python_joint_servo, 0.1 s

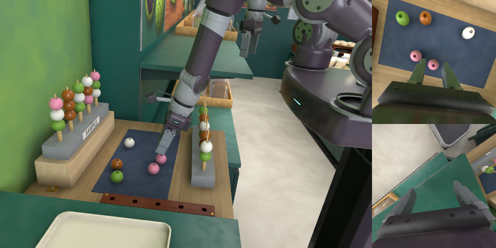R joints 54 -2 18 126 0 37 -29, 219 -405 259, 0 0 -100, 43 90 0, 94. L joints -28 56 10 99 -101 11 -48, 486 11 33, 34 4 -94, 9 -100 -1, 42. Torso joints 783. Base. Camera 393 740 450, 3 -91 -42, -99 -8 9
right.servo_j([0.941, -0.028, 0.314, 2.203, 0.007, 0.649, -0.499])
right.gripper.move(0.094)
left.servo_j([-0.488, 0.979, 0.182, 1.720, -1.760, 0.198, -0.832])
left.gripper.move(0.042)
torso.move(0.783)
base.move(0.000, 0.000, 0.000)

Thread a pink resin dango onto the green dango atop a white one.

right.servo_j([0.940, -0.026, 0.314, 2.201, 0.006, 0.649, -0.498])
left.servo_j([-0.483, 0.979, 0.183, 1.717, -1.766, 0.188, -0.834])
